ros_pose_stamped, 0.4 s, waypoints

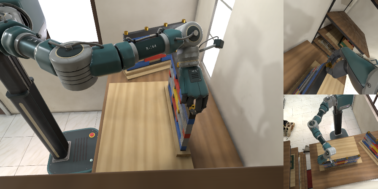R 642 -430 299, 0 0 -100, 3 -100 0, 14, tips 15 32 124, 24 60 125, 6 61 125, -10 41 56, -22 41 51. Base. Camera 417 -797 743, 11 71 -70, 99 -17 -2
pose: {position: {x: 0.6422, y: -0.4298, z: 0.2985}, orientation: {x: -1.000, y: -0.014, z: -0.001, w: 0.002}}
gripper: {position: 0.0138}
thumb: {thumb_x: 0.0146, thumb_y: 0.0316, thumb_z: 0.1240}
index: {index_x: 0.0236, index_y: 0.0603, index_z: 0.1249}
middle: {middle_x: 0.0058, middle_y: 0.0607, middle_z: 0.1248}
ring: {ring_x: -0.0102, ring_y: 0.0414, ring_z: 0.0563}
little: {little_x: -0.0218, little_y: 0.0414, little_z: 0.0512}
base: {forward: 0.0000, left: 0.0000, turn_left: 0.000}

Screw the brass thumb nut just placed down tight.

pose: {position: {x: 0.6423, y: -0.4297, z: 0.2994}, orientation: {x: -0.977, y: 0.211, z: 0.001, w: -0.001}}
gripper: {position: 0.0137}
thumb: {thumb_x: 0.0145, thumb_y: 0.0306, thumb_z: 0.1240}
index: {index_x: 0.0236, index_y: 0.0615, index_z: 0.1249}
middle: {middle_x: 0.0058, middle_y: 0.0618, middle_z: 0.1250}
ring: {ring_x: -0.0101, ring_y: 0.0409, ring_z: 0.0560}
little: {little_x: -0.0215, little_y: 0.0415, little_z: 0.0509}
